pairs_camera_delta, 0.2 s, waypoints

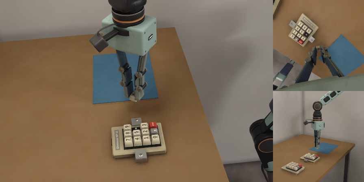R -6 -4 790, 5 76 64, -87 -29 41, 15. Base. Camera 590, -4 -76 -65

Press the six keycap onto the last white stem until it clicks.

position x=+3 y=+55 z=-47 rotation rx=-1.6 ry=-26.4 rz=-22.1 grip=-4 | base forward=+0 left=+0 turn_left=+0.0
